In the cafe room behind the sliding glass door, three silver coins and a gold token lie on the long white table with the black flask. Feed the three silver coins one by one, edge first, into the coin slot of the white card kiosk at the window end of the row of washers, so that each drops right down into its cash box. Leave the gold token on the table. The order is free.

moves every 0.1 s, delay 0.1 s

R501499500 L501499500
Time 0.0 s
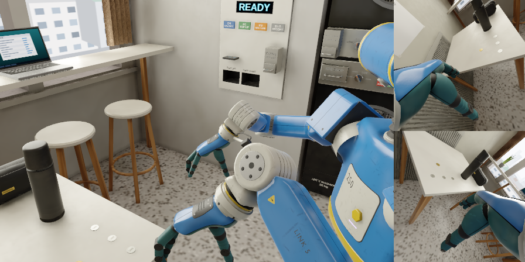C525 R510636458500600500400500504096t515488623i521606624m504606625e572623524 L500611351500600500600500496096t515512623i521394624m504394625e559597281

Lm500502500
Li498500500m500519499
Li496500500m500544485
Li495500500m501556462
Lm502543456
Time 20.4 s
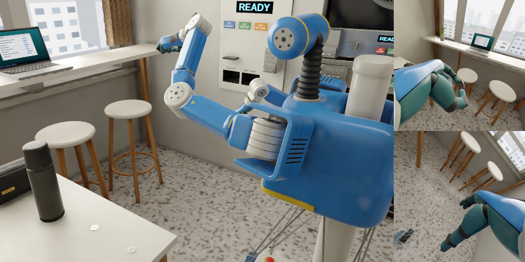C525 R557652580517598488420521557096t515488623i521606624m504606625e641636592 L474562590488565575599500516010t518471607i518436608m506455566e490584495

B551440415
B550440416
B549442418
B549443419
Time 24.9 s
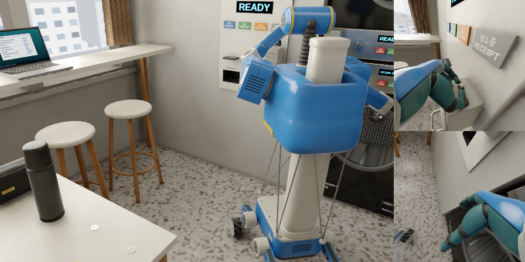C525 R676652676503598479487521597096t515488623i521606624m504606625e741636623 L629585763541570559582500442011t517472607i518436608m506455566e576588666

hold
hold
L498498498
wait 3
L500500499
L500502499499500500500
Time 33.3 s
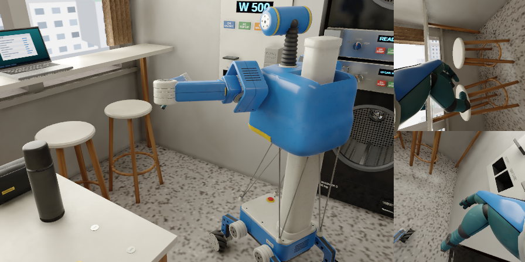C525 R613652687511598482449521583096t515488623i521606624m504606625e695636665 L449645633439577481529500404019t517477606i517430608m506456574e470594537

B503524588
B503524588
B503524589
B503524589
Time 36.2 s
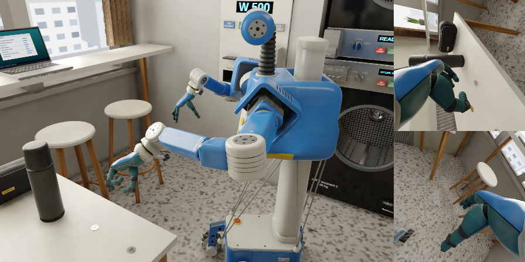C525 R489652614521598499402521505096t515488623i521606624m504606625e553636669 L438647446481577439595500470019t517477606i517430608m506456574e531595412

L470518478500503500500
L471521479500503500500
L475524482500503501500
L481525486
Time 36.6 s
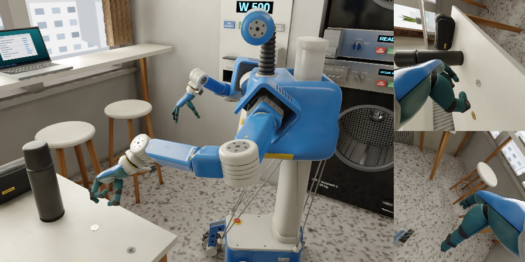C525 R489652614521598499402521505096t515488623i521606624m504606625e553636669 L426654438479577440594500467019t517477606i517430608m506456574e527600414

L488526491500502501500
L494523495
L498515498
hold
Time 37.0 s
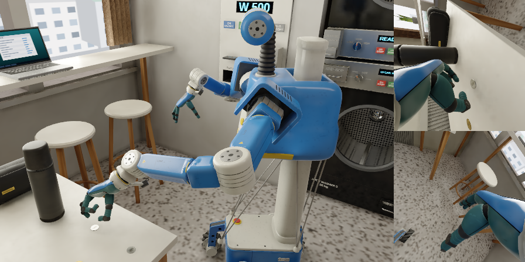C525 R489652614521598499402521505096t515488623i521606624m504606625e553636669 L420664434477577440594500465019t517477606i517430608m506456574e525606415

hold
hold
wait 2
L500505500
L499511499
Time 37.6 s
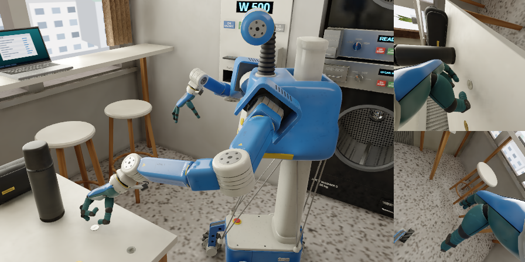C525 R489652614521598499402521505096t515488623i521606624m504606625e553636669 L420665434477577440594500465019t517477606i517430608m506456574e525607415

L500514499
L500511499499500500500
L501508500
L501505501
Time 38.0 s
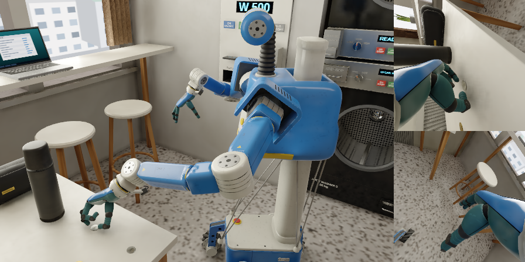C525 R489652614521598499402521505096t515488623i521606624m504606625e553636669 L420670433477577440594500465019t517477606i517430608m506456574e524610416

L500502501500500500500
hold
L501502500
hold
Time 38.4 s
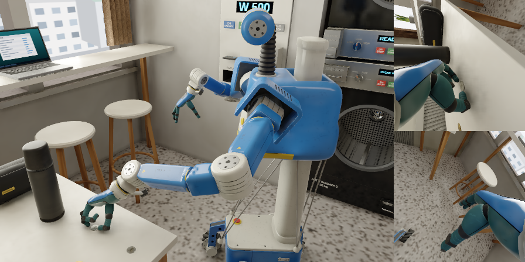C525 R489652614521598499402521505096t515488623i521606624m504606625e553636669 L419671433477576440594500465018t517477606i517430608m506456574e524611416

Lt501499500
Lt501495500i501505500
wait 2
Li501505500
Li500505500
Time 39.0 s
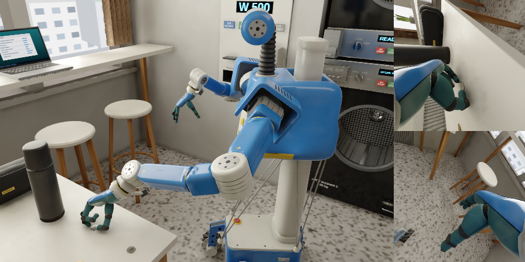C525 R489652614521598499402521505096t515488623i521606624m504606625e553636669 L419671433477576440594500465013t517473606i517433608m506456574e524611416

Lt500503500
Li501505500
Lt500499499i500502499
Lt501495499i501503499m500500497
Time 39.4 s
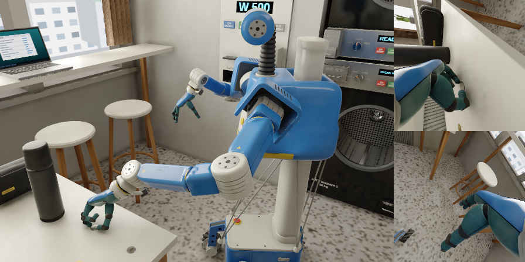C525 R489652614521598499402521505096t515488623i521606624m504606625e553636669 L419671433477576440594500465011t517473606i518437608m506456574e524611416

Lt501492498i501505498
L501502500m500500497
Lm500500497
L500500500m500500497
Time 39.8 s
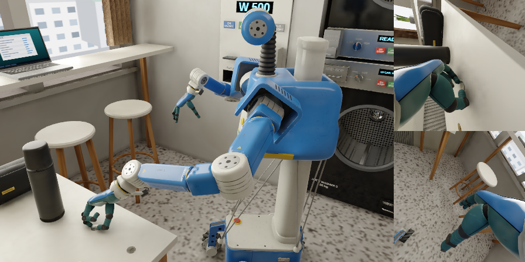C525 R489652614521598499402521505096t515488623i521606624m504606625e553636669 L420671433477576440594500465010t517472607i518437608m506456571e524611416

L500496500m500500497
L500490501
L500482503t500496498m500500497
L501474507501499500500t500498499i501505498m500500497
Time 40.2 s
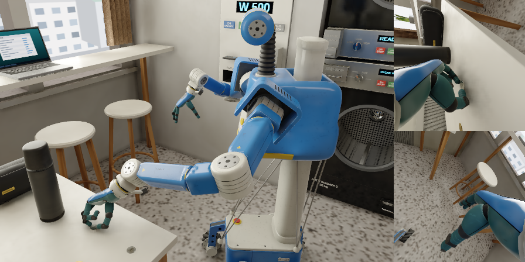C525 R489652614521598499402521505096t515488623i521606624m504606625e553636669 L419670433477576440594500465010t518471607i518436608m506456568e524610416

L501467511504498501500t500499499i501504498m500500497e497484499
L500460518507496501500
L499454526511494502500t499499499m500499500
L499451535513493502500m500500501
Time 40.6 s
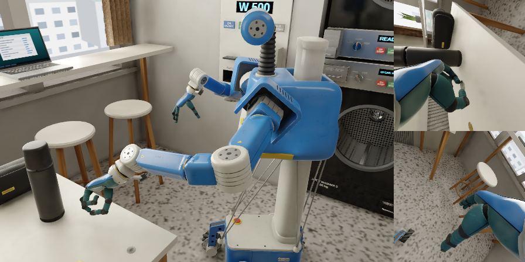C525 R489652614521598499402521505096t515488623i521606624m504606625e553636669 L419657439478580444595503468010t518471607i518436608m506456565e523605416

L499451540514492503500
L498452544515492503500
L498454545516491503500
L498456547517491503500
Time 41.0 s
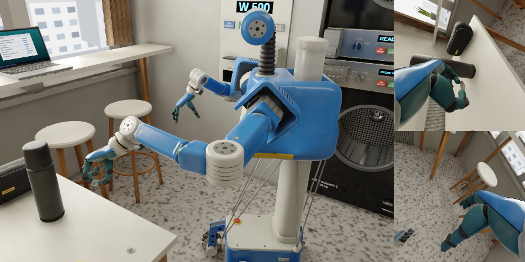C525 R489652614521598499402521505096t515488623i521606624m504606625e553636669 L419642452480587455597510477010t517471607i518436608m506456566e519602418

L499457548517491504500
L499458549518491504500e474499518
L499460550518490504500e472496520
L499461551518490503500e470498524
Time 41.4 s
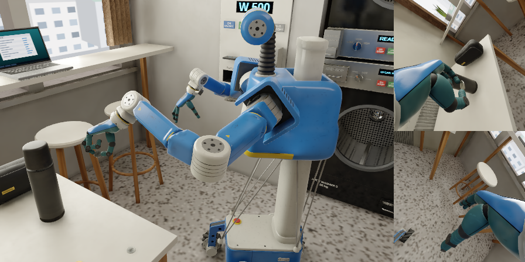C525 R489652614521598499402521505096t515488623i521606624m504606625e553636669 L418625473480595476598519494010t517471607i518436608m506456566e510602423

L499463551518490504500e470499526
L499463551519490504500
L499464551519490504500t500498499
L499464552519490504500i501505497
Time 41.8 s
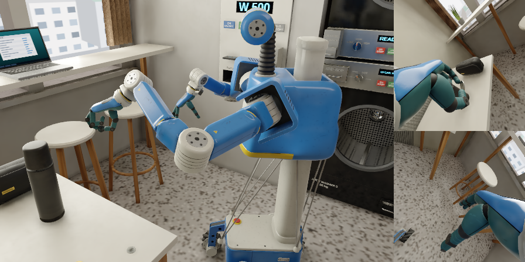C525 R489652614521598499402521505096t515488623i521606624m504606625e553636669 L417611493478597497597522513010t517471607i518436608m506456566e499601433

L499465553519490504500t500497498i501506497m500499499
L500466553519490504500t500496498m500499498
L500467553518491504500t500495497i501507497
L500467553518490504500m500500498e477491542
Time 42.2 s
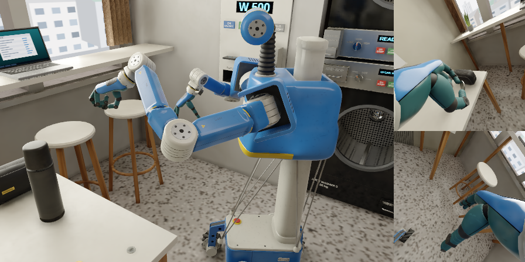C525 R489652614521598499402521505096t515488623i521606624m504606625e553636669 L417600511473595516593522528010t517471607i518437608m506455565e488600446

L500468554518490504500e479490544
L500468554518490504500e482487543
L500470554518491504500t500495497
L500469554517491504500
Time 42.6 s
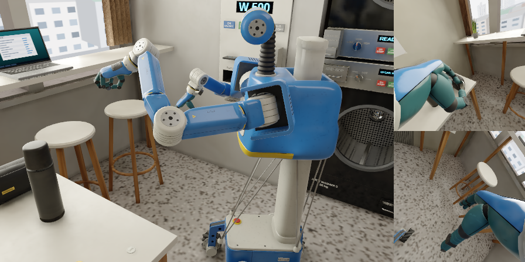C525 R489652614521598499402521505096t515488623i521606624m504606625e553635669 L416588532466588533588517545010t517471607i518436608m506455563e480596462

L500469554517491504500
L500470554516491504500
L500471553515492504500
L500474548513493504500
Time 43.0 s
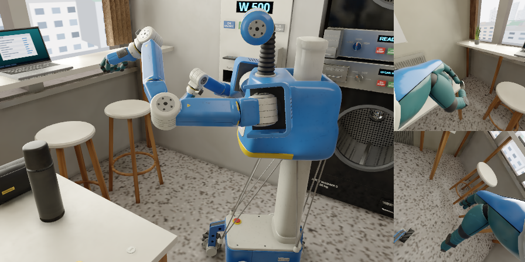C525 R489652614521598499402521505096t515488623i521606624m504606625e553636669 L415575556457576548580508559010t517471607i518436608m506455563e476591481

L500477542512494503500
L501480535510495502500e503484533
L501482530508496502500
L501487521505497502500
